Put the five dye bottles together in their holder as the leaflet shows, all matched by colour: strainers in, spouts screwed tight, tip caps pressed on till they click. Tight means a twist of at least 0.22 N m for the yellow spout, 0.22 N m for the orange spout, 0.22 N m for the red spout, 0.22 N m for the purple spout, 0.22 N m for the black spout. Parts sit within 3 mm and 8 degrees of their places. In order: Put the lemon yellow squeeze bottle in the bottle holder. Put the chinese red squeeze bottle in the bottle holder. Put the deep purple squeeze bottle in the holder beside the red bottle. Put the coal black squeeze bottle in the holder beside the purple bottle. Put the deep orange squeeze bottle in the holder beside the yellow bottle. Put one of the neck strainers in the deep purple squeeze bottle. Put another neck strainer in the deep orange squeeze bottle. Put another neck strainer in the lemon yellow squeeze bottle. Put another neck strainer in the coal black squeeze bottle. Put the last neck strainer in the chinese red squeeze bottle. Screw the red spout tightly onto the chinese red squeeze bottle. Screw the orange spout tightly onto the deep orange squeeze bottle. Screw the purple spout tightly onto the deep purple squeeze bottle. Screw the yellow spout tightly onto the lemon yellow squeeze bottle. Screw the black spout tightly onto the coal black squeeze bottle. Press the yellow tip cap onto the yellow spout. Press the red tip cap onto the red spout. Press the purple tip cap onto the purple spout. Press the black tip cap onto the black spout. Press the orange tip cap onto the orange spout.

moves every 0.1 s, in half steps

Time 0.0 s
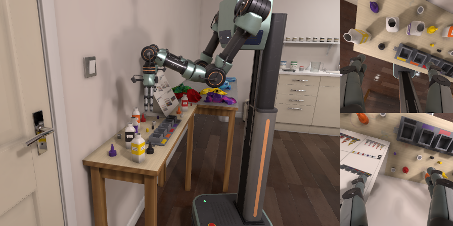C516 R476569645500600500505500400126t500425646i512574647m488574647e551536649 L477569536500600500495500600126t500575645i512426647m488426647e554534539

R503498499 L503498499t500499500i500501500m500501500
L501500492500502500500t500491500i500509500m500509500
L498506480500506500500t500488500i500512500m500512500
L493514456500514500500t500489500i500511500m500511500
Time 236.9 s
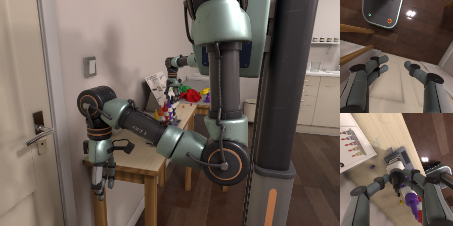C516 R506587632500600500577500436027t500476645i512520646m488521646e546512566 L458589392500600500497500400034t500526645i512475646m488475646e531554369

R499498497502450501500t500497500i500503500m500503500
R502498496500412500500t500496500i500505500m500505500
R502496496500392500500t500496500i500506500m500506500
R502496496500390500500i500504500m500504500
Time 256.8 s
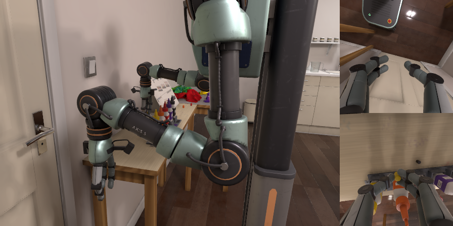C516 R471588570501600509524491597003t500489646i512510647m488508647e547538544 L458589392501600500497500400034t500526645i512475646m488475646e531554369

R521428431500452500500
R533438427500452500500
R542450427500456500500
R545466436500466500500
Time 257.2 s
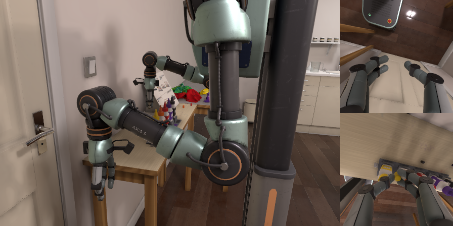C516 R477575555497599510490490599003t500489646i512510647m488508647e556536546 L458589392501600500497500400034t500526645i512475646m488475646e531554369

R542480453498476499500
R532492470499486497500
R520496485499494497500
R510498491500496500500
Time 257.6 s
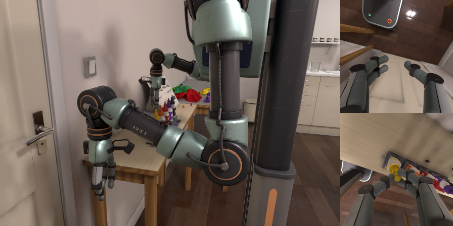C516 R484572548497600509478490597003t500489646i512510647m488508647e563534548 L459589392500600500497500400034t500526645i512475646m488475646e531554369

R506498496
hold
hold
hold
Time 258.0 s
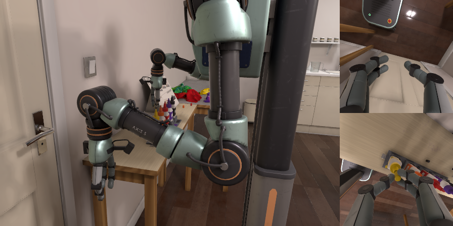C516 R485572548496600509477490597003t500489646i512510647m488508647e564533549 L458589392500600500497500400034t500526645i512475646m488475646e531554369

hold
R503500499t500507497i500494498m500495498
R504502500
R504504500
R503506499
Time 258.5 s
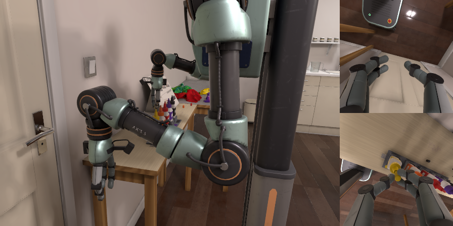C516 R485573548496600509477490597003t500489645i512510647m488508647e564533549 L458589392500600500497500400034t500526645i512475646m488475646e531554369

R503508499
R503508499
R501508498
R501508498
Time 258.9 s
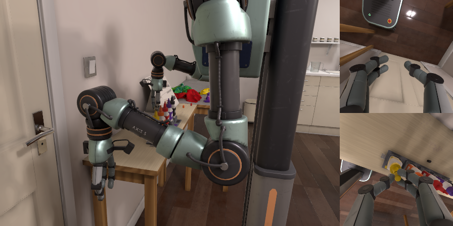C516 R485575548496600509477490597003t500489645i512510647m488508647e565534548 L458589392500600500497500400034t500526645i512475646m488475646e531554369

R503508499
R503508499
hold
R501502498
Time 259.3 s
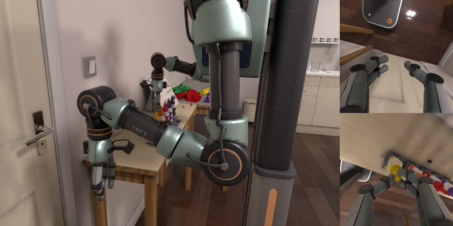C516 R485577548496599509477490597002t500489645i512510647m488508647e565535546 L459589392500600500497500400034t500526645i512475646m488475646e531554369

R501498498
hold
hold
hold
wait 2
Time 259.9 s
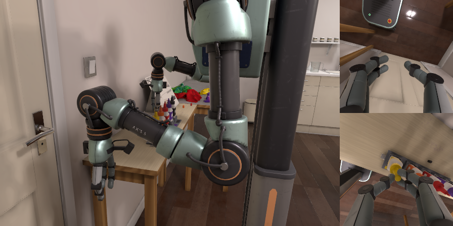C516 R485576548496600509477490597002t500489645i512510647m488508647e565535546 L458589392500600500497500400034t500526645i512475646m488475646e531554369

R503502499t500508497i500493497m500493497
R503504499t500510496i500491497m500491497
R503506499i500491496
R503508499t500511496
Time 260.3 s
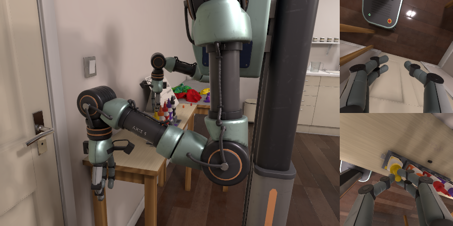C516 R485577548496599509477490597001t500490645i512510647m488506646e565535546 L458589392500600500497500400034t500526645i512475646m488475646e531554369

R503510499m500492497
R502510501498500499500i500491497
R502508501
hold
